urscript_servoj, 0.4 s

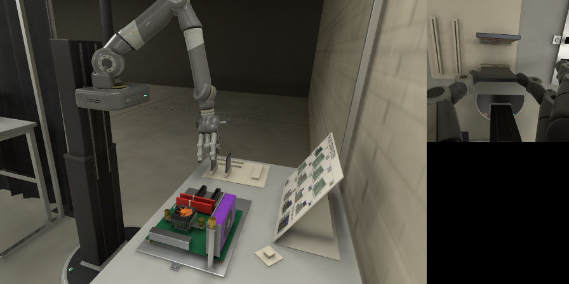R joints -32 43 -15 126 51 4 58, 510 115 108, 21 -5 -98, 2 -100 6, 64, tips 0 -45 176, 30 105 171, 0 42 178, -30 104 172. Torso joints 956. Base. Camera 856 -947 566, -29 89 -34, 94 33 3
servoj([-0.5622, 0.7508, -0.2616, 2.1918, 0.8895, 0.0721, 1.0131])
rq_move(148)
set_thumb([0.000, -0.045, 0.176])
set_index([0.030, 0.105, 0.171])
set_middle([0.000, 0.042, 0.178])
set_ring([-0.030, 0.104, 0.172])
set_torso([0.956])
set_base([0.000, 0.000, 0.0000])

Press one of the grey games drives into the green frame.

servoj([-0.5806, 0.6604, -0.3352, 2.2283, 0.8474, 0.1344, 0.9816])
rq_move(172)
set_thumb([0.000, -0.031, 0.173])
set_index([0.030, 0.097, 0.175])
set_middle([0.000, 0.020, 0.173])
set_ring([-0.030, 0.095, 0.176])
set_base([0.000, 0.000, -0.0004])
